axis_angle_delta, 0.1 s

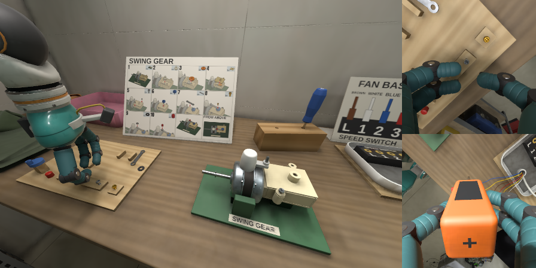R 334 -332 327, -1 0 -100, 67 -74 0, 36, tips 0 -26 145, 12 26 146, -12 26 146. L 378 266 66, 1 0 -100, -88 -48 -1, 17, tips 0 18 130, 12 -17 131, -12 -17 131. Base. Head 5 32. Camera 197 8 287, 84 8 -53, 9 -100 0

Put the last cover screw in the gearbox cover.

right position: 0.0 0.0 0.1; gripper: 2.1; thumb: 0.0 3.0 -1.3; index: 0.0 -2.5 -0.9; middle: 0.0 -2.5 -1.0
left position: 0.0 0.8 -2.4; rotation: 0.07 0.08 0.99 6.5; gripper: 1.7; thumb: 0.0 0.1 0.0; index: 0.0 0.0 0.0; middle: 0.0 0.0 0.0
head: -0.1 -0.1
